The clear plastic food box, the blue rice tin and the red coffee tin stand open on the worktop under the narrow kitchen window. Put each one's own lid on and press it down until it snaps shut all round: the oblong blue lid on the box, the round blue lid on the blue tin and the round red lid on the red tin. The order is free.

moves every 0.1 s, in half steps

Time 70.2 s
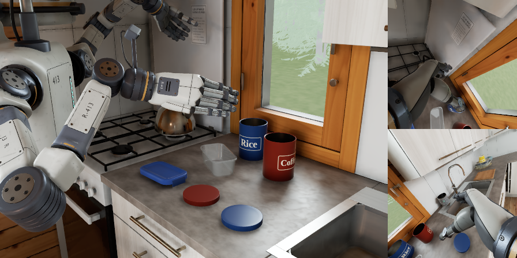C518 R507543446559545567579484441096t515488623i521606624m504606625r487607622l472604602e435567379 L498517576586551508525472407096t515512623i521394624m504394625r487393622l472396602e417514587

hold
R500506500 L500506500
R500520500e500518500 L500520500e500520500
R500534500e502536500 L500536500e500536500
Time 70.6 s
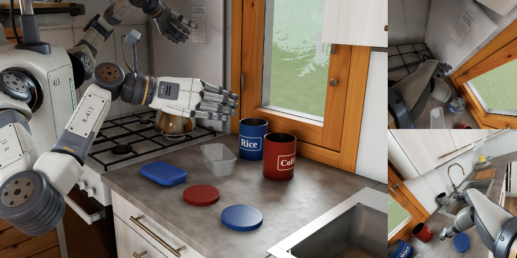C518 R507547447559545567579484441096t515488623i521606624m504606625r487607622l472604602e434569379 L498520576586551508525472407096t515512623i521394624m504394625r487393622l472396602e417516587

R500542500e500544500 L500542500e500542500
R500542500e500542500 L500540500e500540500
R500534500e504536500 L500534500e498534498
R500516500 L500518500
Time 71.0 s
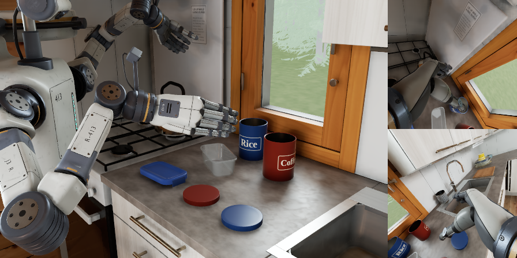C518 R507555446559545567579484441096t515488623i521606624m504606625r487607622l472604602e434578379 L498528576586551508525472407096t515512623i521394624m504394625r487393622l472396602e417525587

hold
hold
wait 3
Rt500498499i500503498m500501499 L500500500
Rt500491496i500511495m500507497r500504498l500501499
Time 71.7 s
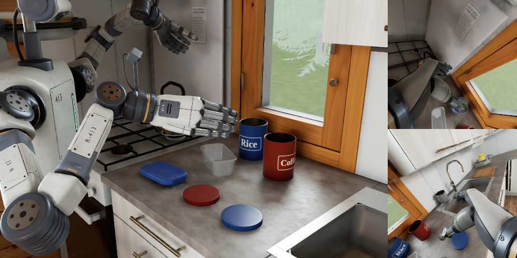C518 R507554446559544567579484441096t515487623i521606624m504606625r487607622l472604602e435579379 L498528576586551508525472407096t515512623i521394624m504394625r487393622l472396602e417526587

Rt498484491i500517490m500514492r500511493l499507495
Rt499481488i500522485m500520486r500515490l499511492
Rt502484487m500514488r500516488l498519484
Rt502490491i500510490m500509492
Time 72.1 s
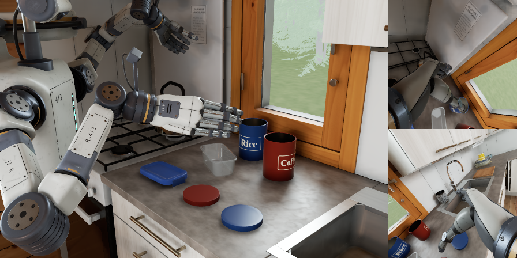C518 R507554446559544567579484441096t514468611i521625613m504625613r487621612l471614595e435579379 L498528576586551508525472407096t515512623i521394624m504394625r487393622l472396602e417526587

Rt501495495m500506495r500508493
Rt499498498r500506495l499504495
Rt499503502i500494504m500497503r500498503l501497503
R495508512498494500500t500510508i500486510m500488509r500490509l501495505
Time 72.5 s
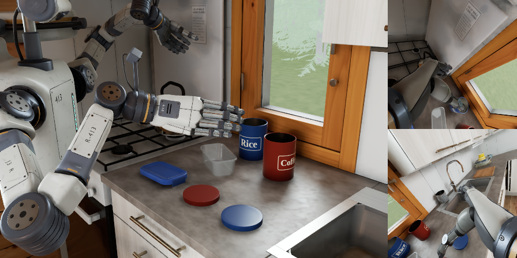C518 R507554446559544567579484441096t515464607i521629608m504630609r487629606l471621588e435579379 L498528576586551508525472407096t515512623i521394624m504394625r487393622l472396602e417526587

R490520527494486500500t500512509m500488510r500488509l501495505
R485530541492480499500t500511508i500495504m500495504r500494504l500496503
R480536551490474501500t500505504i500499501m500499501r500497502
R477540558488470501500t500499499i500498501m500499500
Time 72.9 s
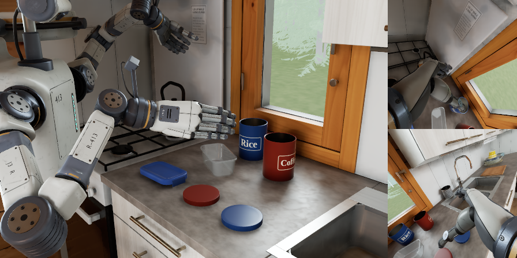C518 R504560455549549572587481454096t515477617i521618616m504620617r487619614l472612597e434581380 L498528576586551508525472407096t515512623i521394624m504394625r487393622l472396602e417526587

R477546564488466501500t500493495i500498502m500498502
R477546564488466501500t500499499m500497502
R477544564488466499500t500505502i500499500m500499500
R475544566488466499500t500514506i500493502m500497500
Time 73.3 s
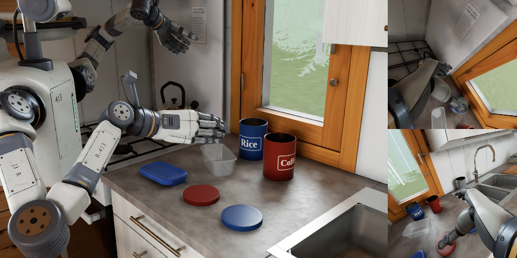C518 R498571469530556577595478480096t515475616i521616618m504617619r487618615l472611597e435584383 L498528576586551508525472407096t515512623i521394624m504394625r487393622l472396602e417526587

R475544566488466501500t500501501i500500499m500500501
R475544566486466501500t500502501i500499501m500499501
R477542566486468501500t500494498i500504499m500501501e530502525
R476542568488468499500t500498499e532502529
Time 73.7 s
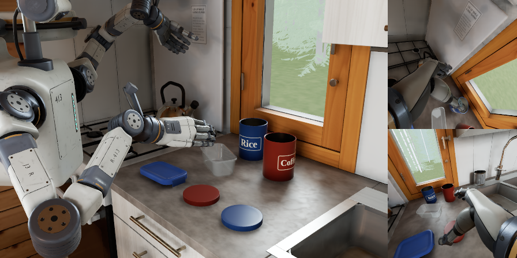C518 R491581484510564576597477507096t515479618i521614619m504616619r487618615l472611597e440586388 L498528576586551508525472407096t515512623i521394624m504394625r487393622l472396602e417526587

R474542572488466499500
R474544574488466501500
R474540570488468501500
R472540572486466499500
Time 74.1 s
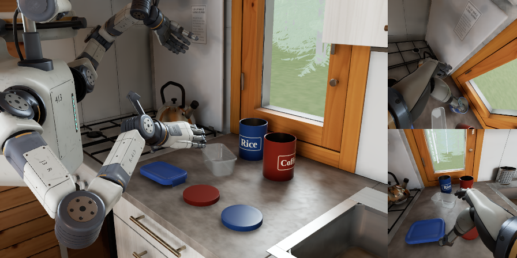C518 R485590500491571570592479533096t515478617i521616618m504617620r487618615l472611597e447587397 L498528576586551508525472407096t515512623i521394624m504394625r487393622l472396602e417526587

R474538570486466499500
R479534564488468501500
R481532559488468501500
R484528551486466499500
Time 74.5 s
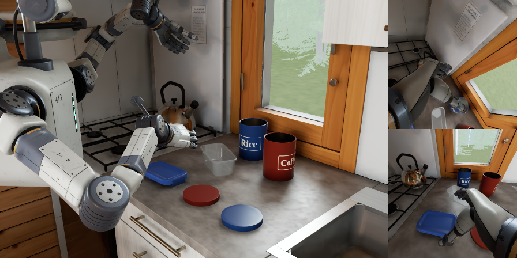C518 R479599514474578557580484558096t515478617i521616618m504617620r487618615l472611597e456585408 L498528576586551508525472407096t515512623i521394624m504394625r487393622l472396602e417526587

R487526541488468499500
R484534543492476499500
R480544547496488500500
R483546537498494500500
